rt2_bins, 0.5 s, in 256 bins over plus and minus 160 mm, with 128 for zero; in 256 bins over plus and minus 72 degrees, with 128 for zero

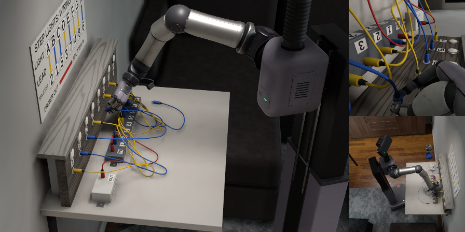R 542 -362 102, 58 -22 -78, 37 93 0, 3, tips 12 27 105, 14 48 106, 5 37 55, -9 35 49. Base. Camera 782 1289 1213, -23 -79 -57, -96 27 2

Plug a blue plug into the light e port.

0 140 123 130 128 128 128 255 128 128 128 128 128 128 128 128 128 128 128 128 128 128 128
